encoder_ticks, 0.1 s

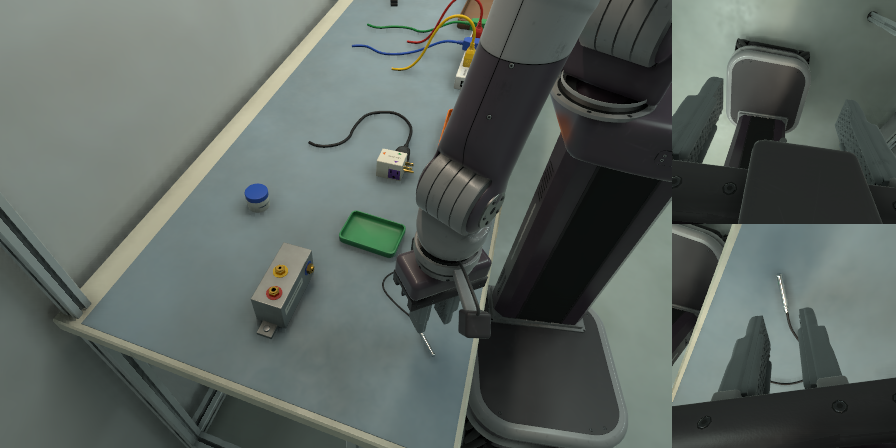R joints 37 16 53 92 0 20 114, 321 -387 913, -1 1 -100, 48 -88 -1, 26. L joints -28 40 17 88 0 36 28, 450 -17 959, 0 0 -100, 0 -100 0, 94. Torso joints 778. Camera 630 -448 1420, -66 -13 -74, -16 99 -3
2472,2227,2649,3091,2053,2280,3342,26,1732,2498,2243,3044,2048,2456,2364,94,778

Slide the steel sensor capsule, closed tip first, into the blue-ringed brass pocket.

2472,2226,2655,3093,2047,2268,3354,26,1733,2497,2243,3044,2048,2456,2364,94,778
